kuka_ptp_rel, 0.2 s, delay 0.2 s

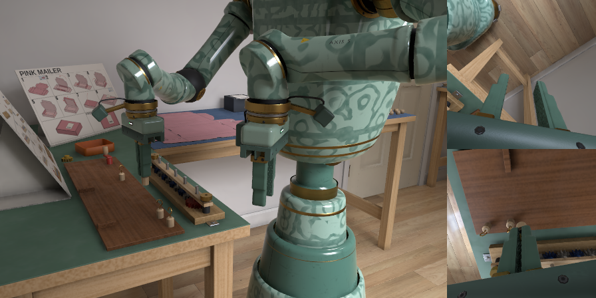R joints 44 2 -48 82 82 -136 93, 454 -27 114, 0 0 -100, 15 -99 0, 3. L joints 55 65 -72 125 98 -101 -139, 349 279 153, 0 -1 -100, 76 65 0, 35. Torso joints 393. Base. Camera 694 790 403, -45 -85 -28, -88 47 1

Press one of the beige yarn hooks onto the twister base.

R: PTP_REL {A1 -0.91, A2 1.77, A3 -1.00, A4 3.25, A5 1.60, A6 -0.86, A7 -5.65}
R: GRIP(0.0)
L: PTP_REL {A1 -0.01, A2 -0.01, A3 0.01, A4 -0.06, A5 0.01, A6 0.02, A7 -0.05}
